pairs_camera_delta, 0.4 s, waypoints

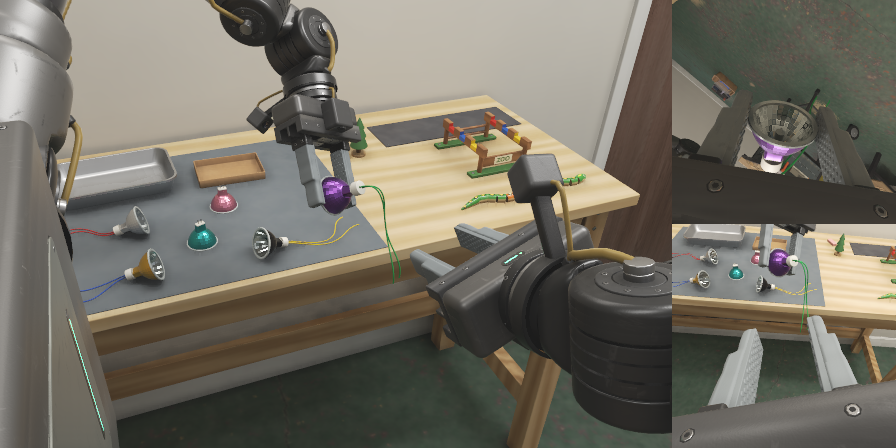R 95 23 528, -34 -20 92, 85 -48 21, 36. L -5 -33 762, 19 96 -19, 66 1 75, 49. Camera 584, 1 -83 -55

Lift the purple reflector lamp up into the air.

R: position x=-4 y=+1 z=+10 rotation rx=-1.4 ry=-5.4 rz=+17.5 | L: position x=+44 y=+40 z=-84 rotation rx=-7.6 ry=+27.6 rz=-16.9 grip=-9
